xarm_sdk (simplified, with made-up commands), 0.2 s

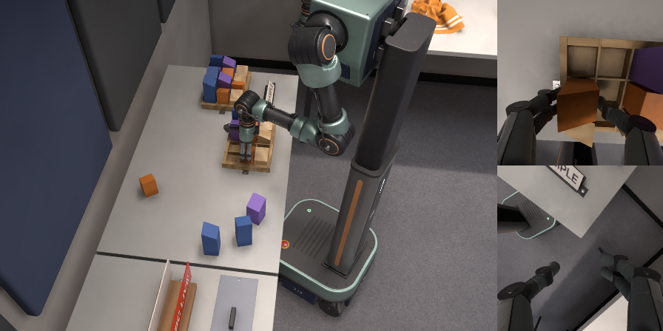R 382 -347 166, 0 0 -100, 92 -39 0, 59, tips 0 -39 145, 12 37 147, -12 38 147. L 290 214 65, 0 1 -100, 45 -89 -1, 42, tips 0 29 145, 12 -30 146, -12 -30 146. Base. Camera -367 1161 1365, 36 -53 -77, -82 -57 0
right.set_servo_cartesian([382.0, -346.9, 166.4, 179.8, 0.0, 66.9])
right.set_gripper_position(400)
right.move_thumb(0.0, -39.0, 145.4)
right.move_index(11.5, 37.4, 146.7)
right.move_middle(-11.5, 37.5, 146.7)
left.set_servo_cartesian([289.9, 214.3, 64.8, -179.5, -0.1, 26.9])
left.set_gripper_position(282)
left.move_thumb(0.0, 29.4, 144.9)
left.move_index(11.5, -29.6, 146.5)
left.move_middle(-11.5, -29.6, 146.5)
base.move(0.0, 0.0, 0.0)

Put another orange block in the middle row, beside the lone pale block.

right.set_servo_cartesian([381.9, -347.0, 166.4, 179.8, 0.1, 66.9])
right.set_gripper_position(402)
right.move_thumb(0.0, -39.2, 145.4)
right.move_index(11.5, 37.8, 146.7)
right.move_middle(-11.5, 37.9, 146.8)
left.set_servo_cartesian([290.5, 214.6, 64.0, -179.5, -0.2, 26.9])
left.set_gripper_position(184)
left.move_thumb(0.0, 7.1, 138.0)
left.move_index(11.5, -11.1, 141.5)
left.move_middle(-11.5, -11.1, 141.5)
base.move(-0.1, 0.1, 0.0)
